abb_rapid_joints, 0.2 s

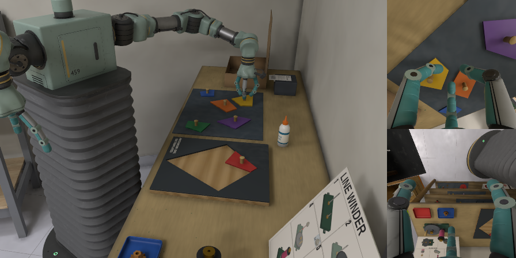R joints -13 126 11 122 -85 81 101, 355 -381 297, 0 0 -100, 0 100 0, 142, tips 0 -82 147, 71 41 147, -71 41 147. L joints 78 85 -95 73 -111 87 -104, 359 661 82, 0 -1 -100, 39 -92 0, 39, tips 0 27 147, 23 -14 146, -24 -14 146. Torso joints 391. Base. Camera 1135 -649 722, -56 67 -48, 77 64 -1
T_ROB_R: MoveAbsJ [-13.3,125.7,11.3,121.9,-84.7,81.5,101.0], vmax, fine, tool0;
T_ROB_R: g_MoveTo 142.1;
T_ROB_R: Set_thumb [0.0,-81.8,146.7];
T_ROB_R: Set_index [70.7,40.8,146.7];
T_ROB_R: Set_middle [-70.7,40.8,146.7];
T_ROB_L: MoveAbsJ [77.6,84.7,-95.0,73.4,-111.1,86.9,-104.5], vmax, fine, tool0;
T_ROB_L: g_MoveTo 38.6;
T_ROB_L: Set_thumb [0.0,27.2,147.0];
T_ROB_L: Set_index [23.5,-13.6,146.2];
T_ROB_L: Set_middle [-23.9,-13.8,146.2];
Set_torso [391.0];
Set_base [0.0,0.0,0.0];

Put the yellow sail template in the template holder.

T_ROB_R: MoveAbsJ [-13.4,125.8,11.4,121.8,-84.7,81.5,101.0], vmax, fine, tool0;
T_ROB_L: MoveAbsJ [73.5,85.2,-95.8,61.4,-103.8,83.0,-117.7], vmax, fine, tool0;
T_ROB_L: Set_index [23.6,-13.7,146.1];
T_ROB_L: Set_middle [-24.0,-13.9,146.2];
Set_base [0.0,-0.1,0.0];
